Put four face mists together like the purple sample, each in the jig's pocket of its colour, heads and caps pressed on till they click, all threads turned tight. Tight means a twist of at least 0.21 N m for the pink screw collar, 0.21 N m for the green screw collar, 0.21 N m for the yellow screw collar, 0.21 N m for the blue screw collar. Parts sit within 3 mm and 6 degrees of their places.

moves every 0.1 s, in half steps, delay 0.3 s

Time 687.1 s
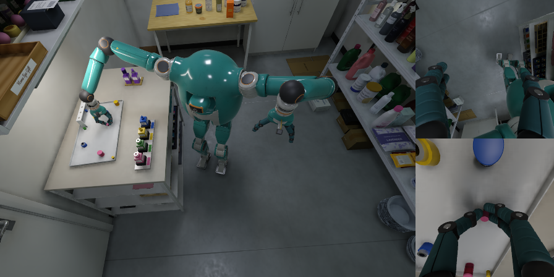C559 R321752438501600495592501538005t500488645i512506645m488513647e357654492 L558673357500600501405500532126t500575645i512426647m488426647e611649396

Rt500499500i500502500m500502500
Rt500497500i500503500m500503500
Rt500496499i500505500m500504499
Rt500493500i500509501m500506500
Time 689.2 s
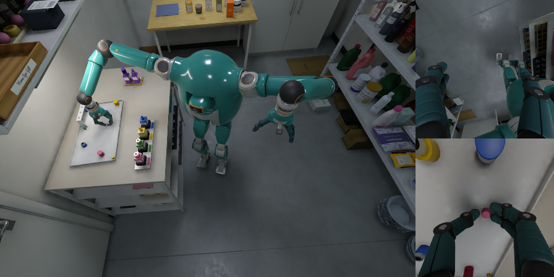C559 R321752436505600502592495538017t500483645i512517646m488518646e355656488 L558673357500600501405500532126t500575645i512426647m488426647e611649396

Ri500501500
Rm500501500
Rt500504501i500495500m500496501
Rt500504500m500496500
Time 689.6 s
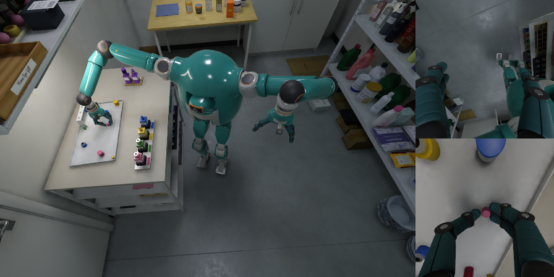C559 R321751436505600502592495538017t500482645i512517647m488516646e355656488 L558673357500600501405500532126t500575645i512426647m488426647e611649396

Rt500505500i500495500m500495500
Rt500505500i500494500m500494500
Rt500505500i500495500
Rt500499500i500495500m500500499
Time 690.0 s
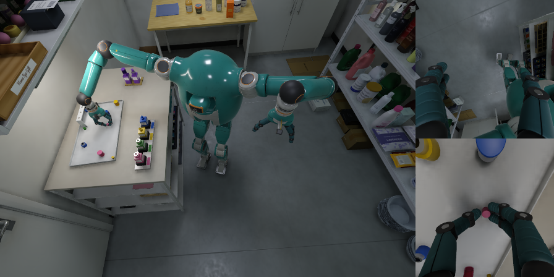C559 R321752436505600502592495538009t500486645i512512647m488513647e355656488 L558673357500600501405500532126t500575645i512426647m488426647e611649396

Rt500503499i500498499m500497499
Rt500505497i500498498m500495498
Rt500506498i500499499m500496499
hold
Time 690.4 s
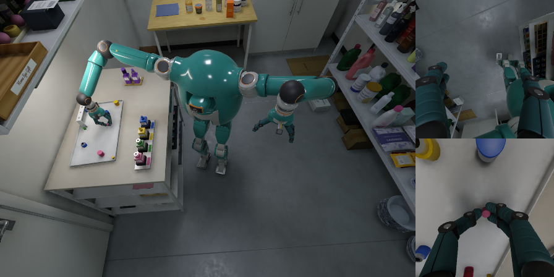C559 R321751436505600502592495538007t500487646i512509647m488512647e355656488 L558673357500600501405500532126t500575645i512426647m488426647e611649396

Rt500504499m500496499
Ri500497499
hold
hold
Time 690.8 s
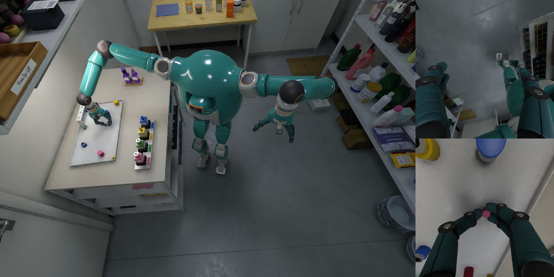C559 R321751436505600502592495538006t500488646i512510647m488512647e355656488 L558673357500600501405500532126t500575645i512426647m488426647e611649396

R506484487500496500500 L477504498497506505500
R517468473500492500500 L449510496492514511500
R533464447500486500500 L419518494488524516500
R548464421500478500500 L398522492487530522500
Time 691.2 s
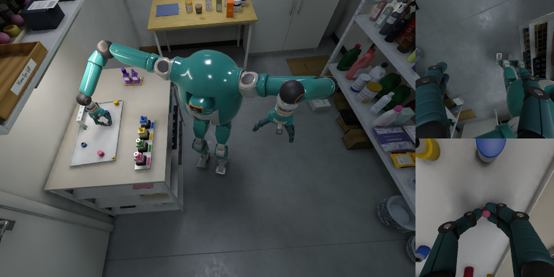C559 R322749435504600502592495540006t500488646i512509647m488512647e355656488 L555673357497600499406498535126t500575645i512426647m488426647e611649395

R559464402500470500500 L385524489484532526500
R565464394501464498500 L379526490483534527500
R574464396501460498500 L378526489483534527500
R578462401500456497500e493506431 L378526489483534527500e462524446
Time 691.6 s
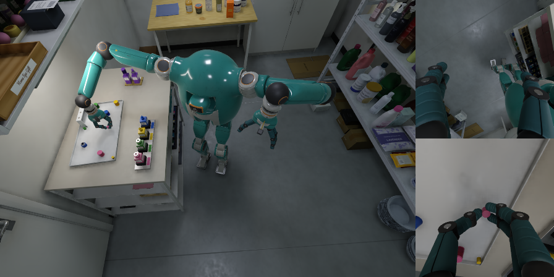C559 R331742420504600502585496553006t500488646i512509647m488512647e354657483 L535678355483598492416490553126t500575645i512426647m488426647e606652387

R586462406500454497500 L378526489483534527500
R591462413498454499500 L378526489483534527500
R596464421498456499500 L379526488483534527500
R599464423500456497500 L379526488482534529500
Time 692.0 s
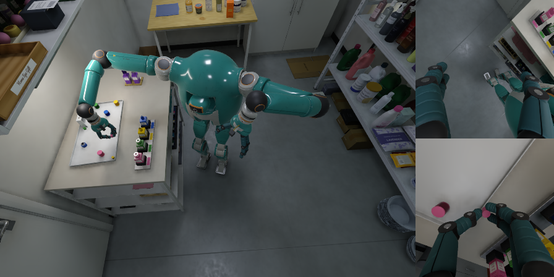C559 R351733396504600504560494580006t500488646i512509647m488512647e352659468 L505684352459590487438483577126t500575645i512426647m488426647e598658374

R604464426501458498500 L377528486482534529500
R603464431501462498500e521494415 L377528486483534527500
R597466436500466497500 L377528486481534526500
R586470448500474497500 L378528485480534528500e427556468
